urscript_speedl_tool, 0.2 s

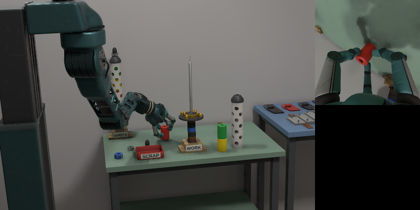R -2 666 2018, 25 82 52, -96 29 2, 36, tips 0 -29 152, 19 11 150, -25 14 152. Base. Camera 721, -1 26 96, 100 4 0

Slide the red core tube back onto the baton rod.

speedl(in_tool([-0.080, -0.060, -0.166, -0.06, -0.03, -0.09]), a=5)
rq_move(218)
set_thumb([0.000, 0.000, 0.000])
set_index([0.000, 0.000, 0.000])
set_middle([0.000, 0.000, 0.000])
set_base([0.000, 0.000, 0.00])
